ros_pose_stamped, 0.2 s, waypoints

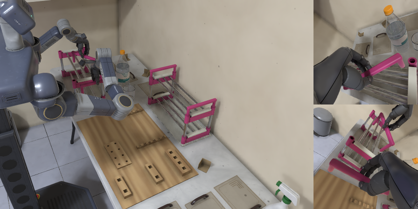R 388 177 1023, -1 -2 -100, 4 100 -2, 13, tips 14 29 124, 24 57 125, 6 58 125, -10 43 56, -22 42 51. L 405 428 1059, 0 -1 -100, -83 -56 1, 13, tips 16 -32 125, 24 -59 126, 6 -60 125, -11 -43 56, -22 -42 51. Base. Camera -9 -1087 1868, 43 67 -61, 87 -49 6
right_pose: {position: {x: 0.3883, y: 0.1768, z: 1.0227}, orientation: {x: -0.019, y: -1.000, z: 0.012, w: 0.004}}
right_gripper: {position: 0.0128}
right_thumb: {thumb_x: 0.0144, thumb_y: 0.0294, thumb_z: 0.1245}
right_index: {index_x: 0.0238, index_y: 0.0568, index_z: 0.1251}
right_middle: {middle_x: 0.0061, middle_y: 0.0576, middle_z: 0.1254}
right_ring: {ring_x: -0.0101, ring_y: 0.0433, ring_z: 0.0558}
right_little: {little_x: -0.0219, little_y: 0.0420, little_z: 0.0505}
left_pose: {position: {x: 0.4046, y: 0.4282, z: 1.0588}, orientation: {x: 0.884, y: -0.468, z: 0.000, w: 0.005}}
left_gripper: {position: 0.0128}
left_thumb: {thumb_x: 0.0158, thumb_y: -0.0317, thumb_z: 0.1245}
left_index: {index_x: 0.0243, index_y: -0.0592, index_z: 0.1260}
left_middle: {middle_x: 0.0061, middle_y: -0.0600, middle_z: 0.1249}
left_ring: {ring_x: -0.0106, ring_y: -0.0429, ring_z: 0.0556}
left_little: {little_x: -0.0219, little_y: -0.0420, little_z: 0.0506}
base: {forward: 0.0000, left: 0.0000, turn_left: 0.000}

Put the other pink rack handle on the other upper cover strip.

right_pose: {position: {x: 0.3880, y: 0.2296, z: 1.0340}, orientation: {x: -0.019, y: -1.000, z: 0.009, w: 0.002}}
right_gripper: {position: 0.0005}
right_thumb: {thumb_x: 0.0158, thumb_y: 0.0470, thumb_z: 0.1193}
right_index: {index_x: 0.0219, index_y: 0.0471, index_z: 0.1213}
right_middle: {middle_x: 0.0055, middle_y: 0.0489, middle_z: 0.1210}
right_ring: {ring_x: -0.0104, ring_y: 0.0427, ring_z: 0.0561}
right_little: {little_x: -0.0214, little_y: 0.0416, little_z: 0.0513}
left_pose: {position: {x: 0.4055, y: 0.4830, z: 1.0587}, orientation: {x: 0.919, y: -0.393, z: -0.001, w: 0.002}}
left_gripper: {position: 0.0005}
left_thumb: {thumb_x: 0.0186, thumb_y: -0.0509, thumb_z: 0.1184}
left_index: {index_x: 0.0221, index_y: -0.0479, index_z: 0.1221}
left_middle: {middle_x: 0.0063, middle_y: -0.0530, middle_z: 0.1218}
left_ring: {ring_x: -0.0108, ring_y: -0.0432, ring_z: 0.0552}
left_little: {little_x: -0.0215, little_y: -0.0420, little_z: 0.0506}
